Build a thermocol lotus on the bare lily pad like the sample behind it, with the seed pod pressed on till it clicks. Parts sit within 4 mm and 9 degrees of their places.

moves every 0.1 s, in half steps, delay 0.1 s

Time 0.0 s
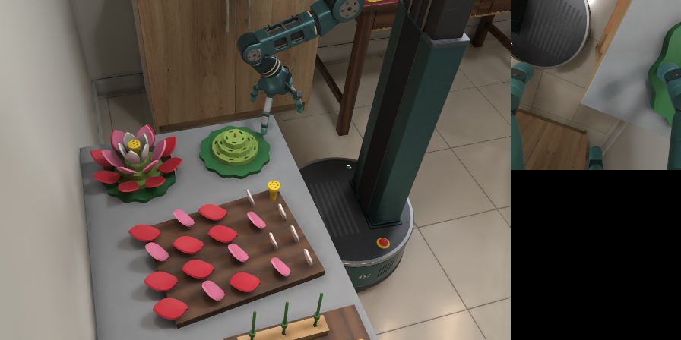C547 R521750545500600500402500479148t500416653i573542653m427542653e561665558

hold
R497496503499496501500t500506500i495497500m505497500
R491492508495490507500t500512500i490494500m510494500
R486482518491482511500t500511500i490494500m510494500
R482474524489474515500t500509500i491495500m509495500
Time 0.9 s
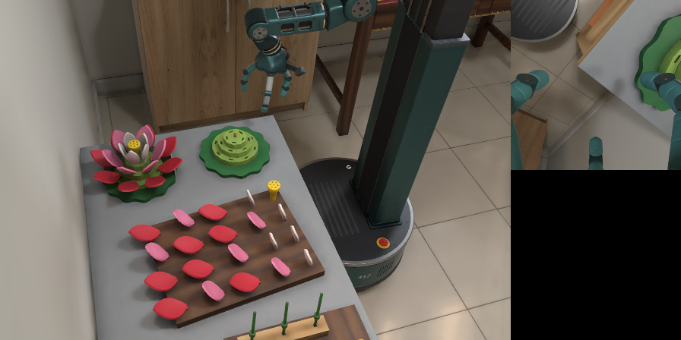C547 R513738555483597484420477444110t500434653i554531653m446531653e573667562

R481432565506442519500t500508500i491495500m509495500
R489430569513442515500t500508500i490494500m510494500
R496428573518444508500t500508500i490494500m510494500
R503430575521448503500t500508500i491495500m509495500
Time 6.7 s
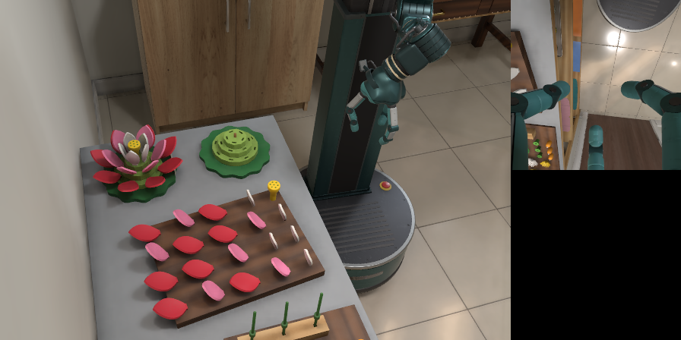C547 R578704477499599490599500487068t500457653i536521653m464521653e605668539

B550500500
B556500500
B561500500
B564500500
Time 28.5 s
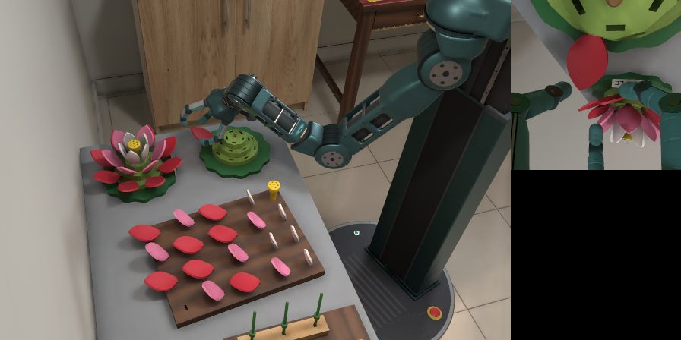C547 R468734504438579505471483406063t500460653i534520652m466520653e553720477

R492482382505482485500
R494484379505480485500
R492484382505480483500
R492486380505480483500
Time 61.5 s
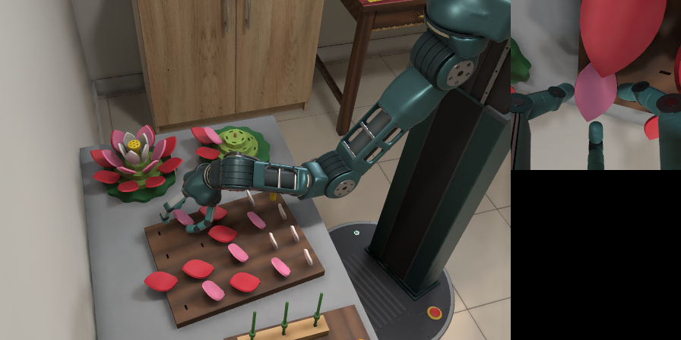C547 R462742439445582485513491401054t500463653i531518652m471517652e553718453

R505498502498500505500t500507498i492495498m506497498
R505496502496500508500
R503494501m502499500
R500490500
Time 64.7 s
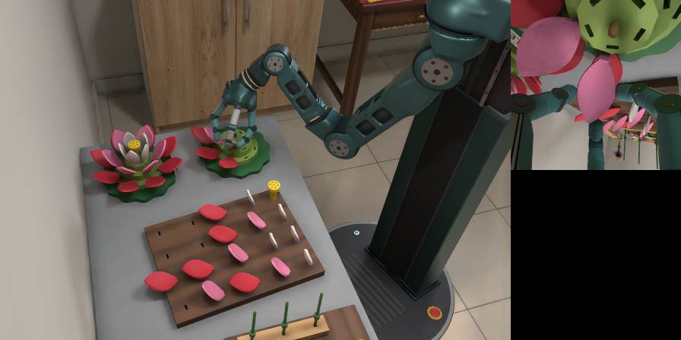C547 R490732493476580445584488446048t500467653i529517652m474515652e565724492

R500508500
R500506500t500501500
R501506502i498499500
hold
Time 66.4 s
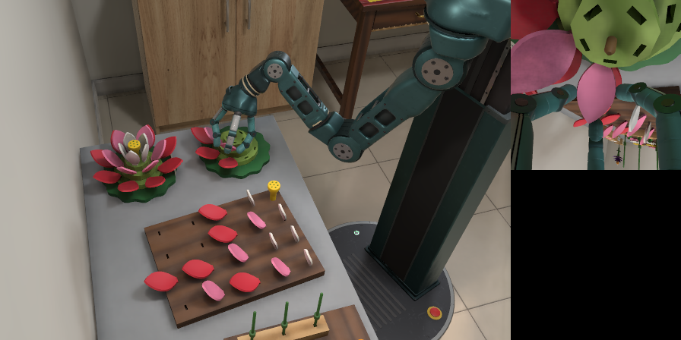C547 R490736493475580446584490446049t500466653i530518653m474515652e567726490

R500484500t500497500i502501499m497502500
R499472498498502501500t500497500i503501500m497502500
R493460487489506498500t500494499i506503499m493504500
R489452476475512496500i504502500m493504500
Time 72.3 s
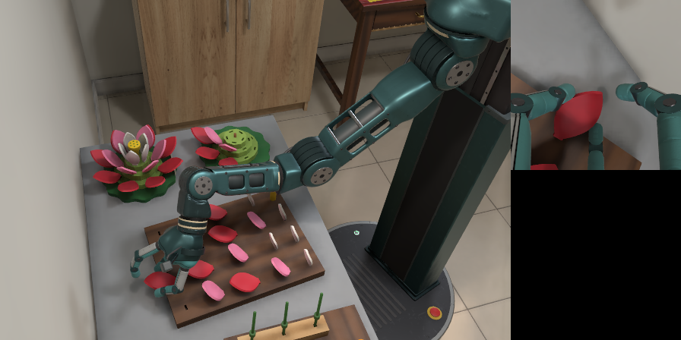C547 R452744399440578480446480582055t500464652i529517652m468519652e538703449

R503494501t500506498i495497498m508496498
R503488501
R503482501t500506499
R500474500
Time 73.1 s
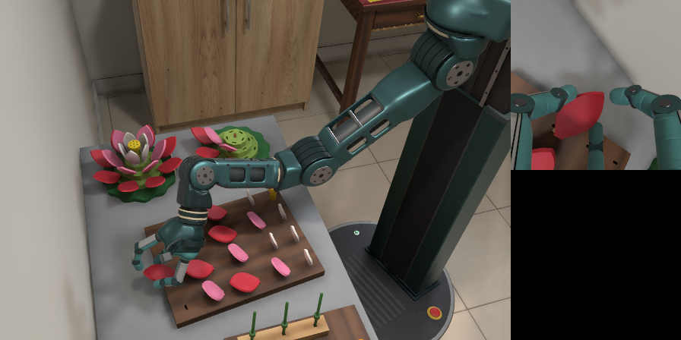C547 R453735400440578481447480583047t500466652i523514650m470518652e537702449

R513440561500518500500t500502499i502501501m503498499
R519444584500526500500t500501500i503502501m502499500
R523450600500530500500
R524460610500534500500
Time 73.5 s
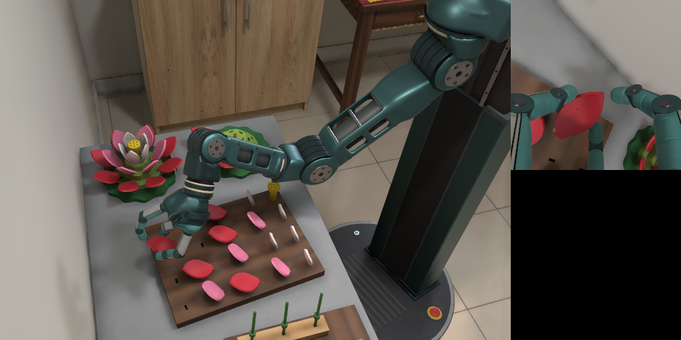C547 R456722415438578490460480590049t500466652i526515651m470517652e540707455

R523468615500536500500
R524476617502536499500
R525482619502536499500t500501500i501501501m501500500
R525484619500536500500
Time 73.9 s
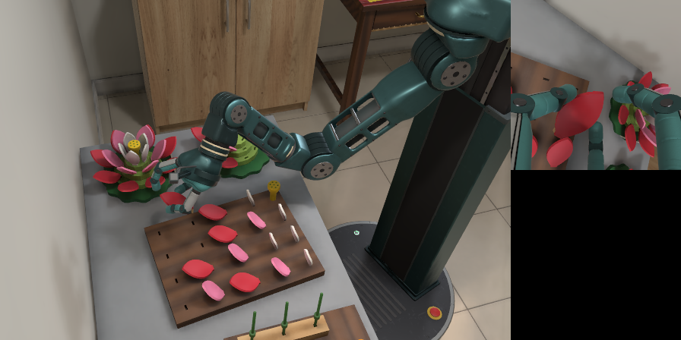C547 R461715441437577506485480597050t500466653i527515652m470518652e543712464

R524488617501536502500
R524492617503536501500
R525494619502536499500i501500500
R525498619500536500500t500500499
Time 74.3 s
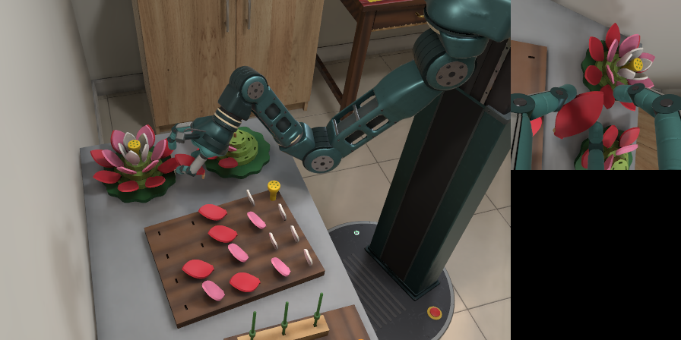C547 R467712467440577523511480597051t500466653i528516652m469518653e546715473

R525502619500536500500
R524506617503536501500
R524510617503536501500t500502500i499499499m502499499
R522514617500536500500t500505499i495497498m506497498
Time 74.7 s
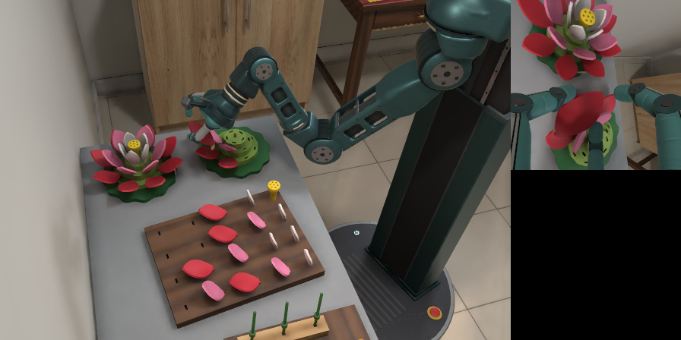C547 R472713494449577538537480591052t500465652i528516652m469518653e550717482

R522520615500536500500t500506499i494497498m507496498
R522530611503534501500t500506499
R521536603503530501500
R517544585500526500500t500503499i501500500m504498499
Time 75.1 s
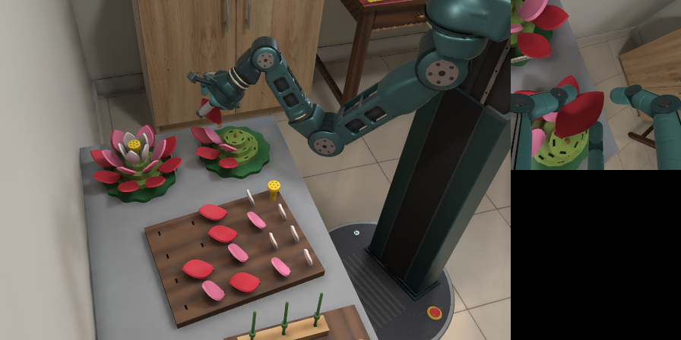C547 R478719520460576551560480578046t500467652i523513650m470517652e555719490

R514554563500520500500i502501501
R508558540503512501500t500501500i503502501m502499500
R503552516503506501500
R501542504i502501501
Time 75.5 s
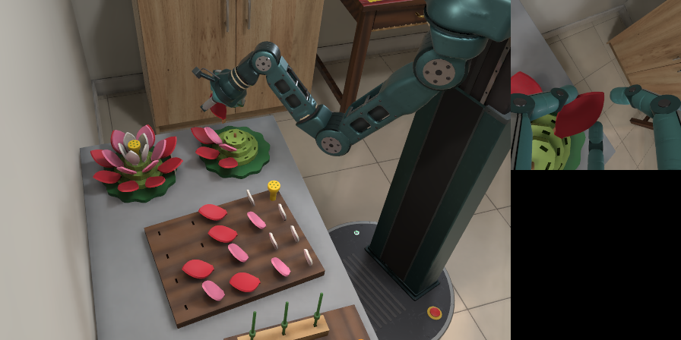C547 R480730532467576556569480569048t500466652i525514651m470517652e561723490

R500530500t500501500i502501501m501499500
R500516500
hold
hold
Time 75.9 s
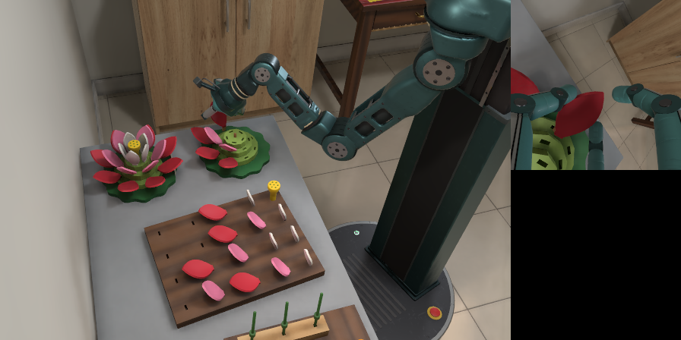C547 R480736532467576556570480569050t500466653i527515652m470517653e563724490

R499500498
hold
R500504500
R500508500499498498500i501501500
R500510500
R498510501
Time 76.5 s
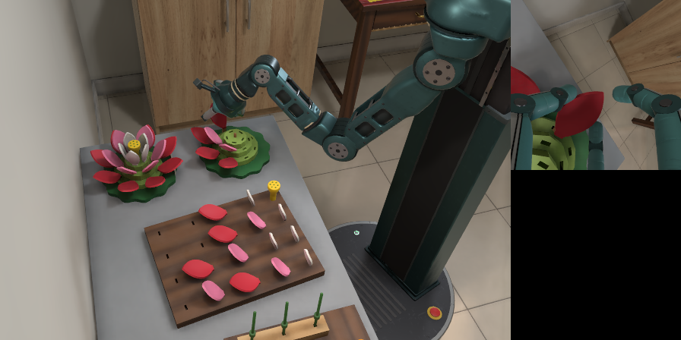C547 R480737532467576556569479569050t500466653i527516652m470517653e563724489

R499508498
R499506498
hold
R500502500
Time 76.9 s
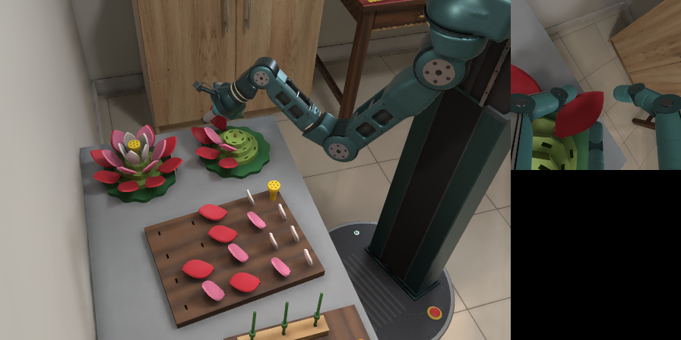C547 R480739532467576555569479569051t500466653i528516652m470517653e563724489

R503502501
R503504501
hold
R499504498
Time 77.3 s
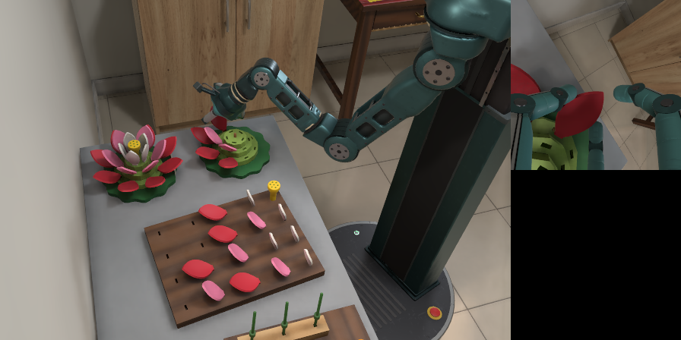C547 R480739532467576555569479569051t500466653i528516652m470517653e564724489

hold
hold
hold
R500506500
R500512500
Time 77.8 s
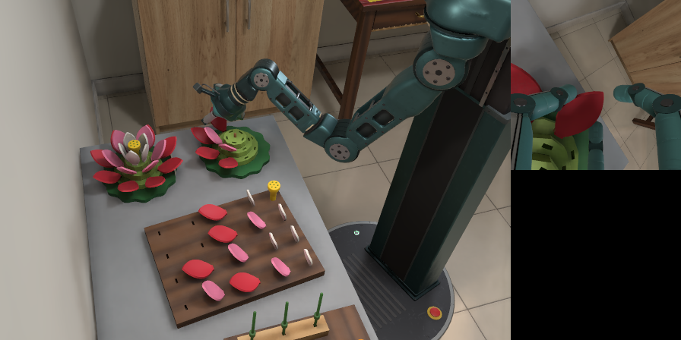C547 R480740532467576555569479569051t500466653i528516652m470517653e564725489

R500512500
R500508500501500502500
hold
hold
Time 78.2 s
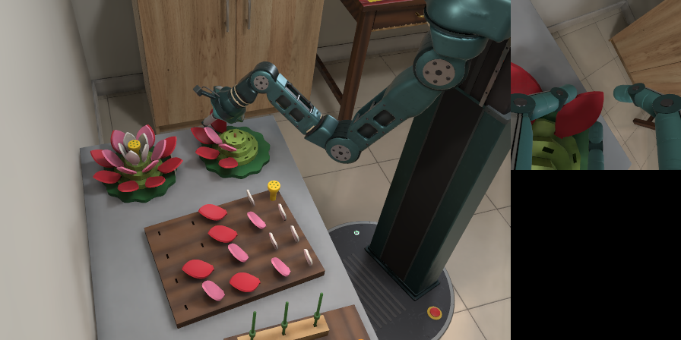C547 R480742532467576556569480569051t500466653i528516652m470517653e565725488

hold
R500500500t500501500m501500500
R500502500t500501500
R500500500t500499500m499500500
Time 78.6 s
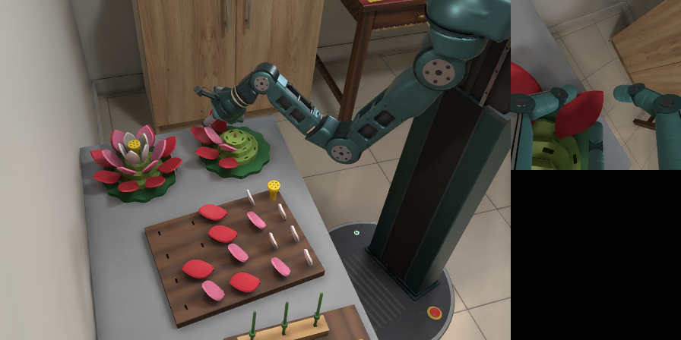C547 R480742532466576556569480569051t500466653i528516652m469518653e565725488

R500494500t500498500i501501500m499501500
R500482500t500497500i502501500m498501500
R501470497t500497500i503502500m498501500
R500452487500498500500t500496500i505503500m496502500
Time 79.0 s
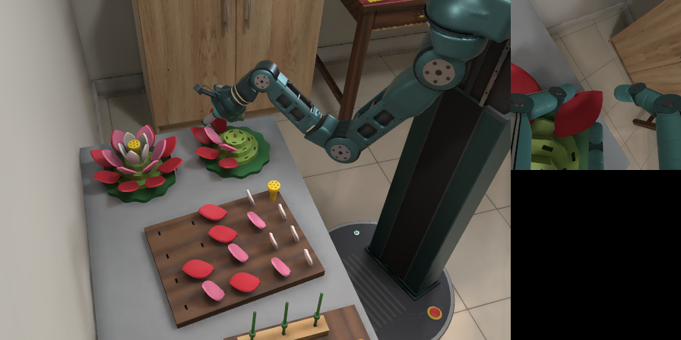C547 R480739532466576556569480569056t500463653i530517652m468519653e564725489

R497438473497496499500i505503500m497501500
R493430445497494497500
R492436416498490494500
R491446395498486494500
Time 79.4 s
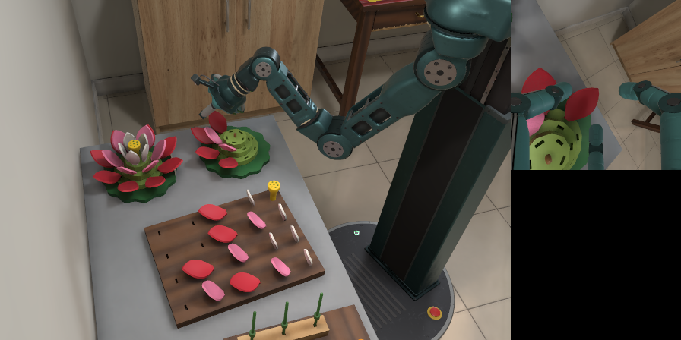C547 R479725520465577553565479573063t500460653i534520652m465520653e557721487

R490460387495484493500
R490472383495482491500
R490478381495480491500
R489486379495478491500
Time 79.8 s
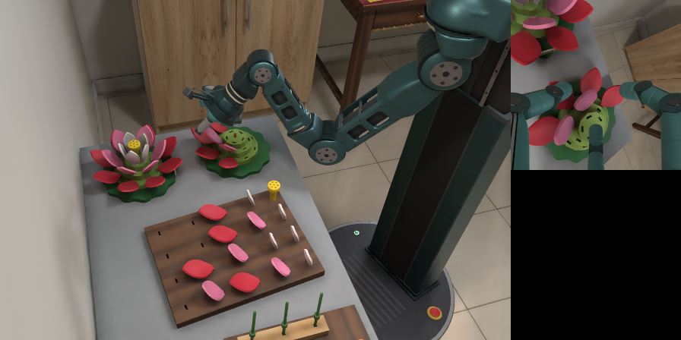C547 R477718494463581545553478582063t500460653i534520652m465520653e550718478

R487490379495476491500
R489496379494472489500
R490500381493470487500
R488502381492468488500
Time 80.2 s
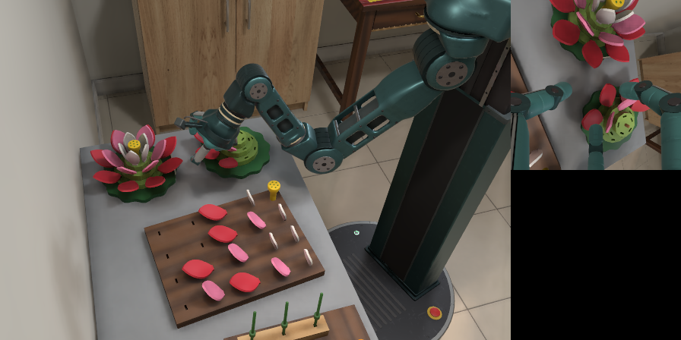C547 R474717467461585535533478592063t500460653i534520652m465520653e545714468

R488506381491464486500
R490510381490458484500
R488512381490454482500
R489516383487450481500
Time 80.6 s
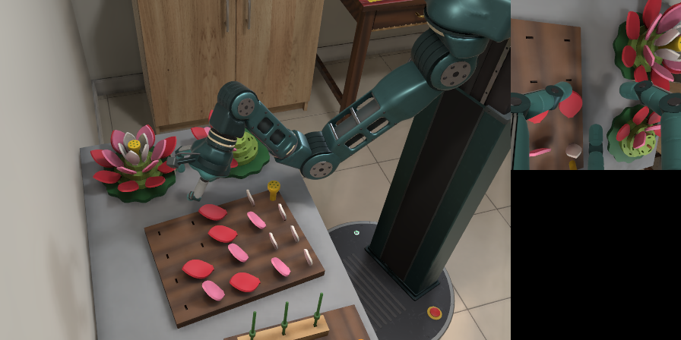C547 R472719440464592517502482598063t500460653i534520652m465520653e540708459

R489520389486446479500
R489522402486446479500
R490524417486448479500
R492524435490454482500
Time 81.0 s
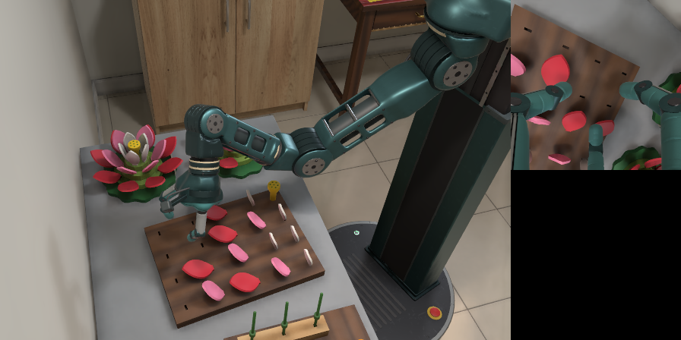C547 R470724418477597497461494592063t500460653i534520652m465520653e533697453

R493524450491462486500
R495524461492470488500
R496524472493476492500
R498522484496484495500
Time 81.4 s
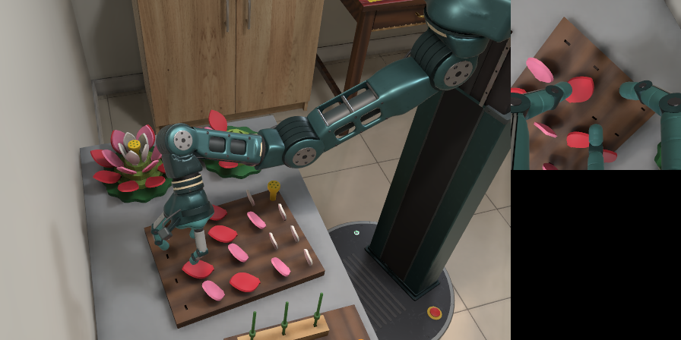C547 R469729408488598487439503579063t500460653i534520652m465520653e527687449

R500518494499492496500
hold
R500502500
hold
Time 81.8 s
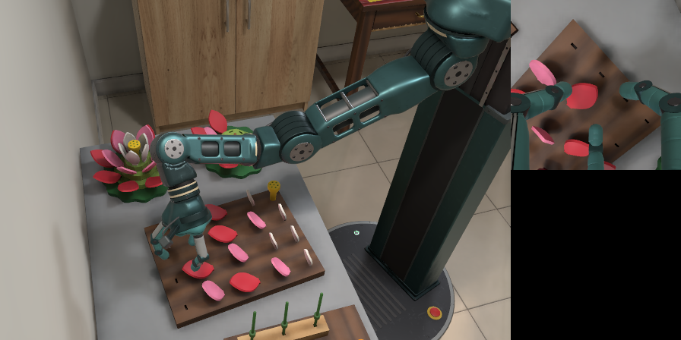C547 R469732407490598486437505577063t500460653i534520652m465520653e526685449

hold
R500510500t500499499i501501500m499501499
R502522499
R502538499t500499500
R502546499501500502500
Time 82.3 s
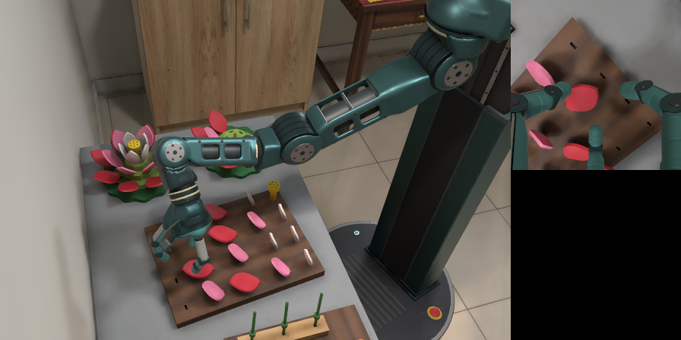C547 R470736407490598486437505577065t500459652i535520652m464521652e527686449

R503546501
R503540501
R501530502
R500518500
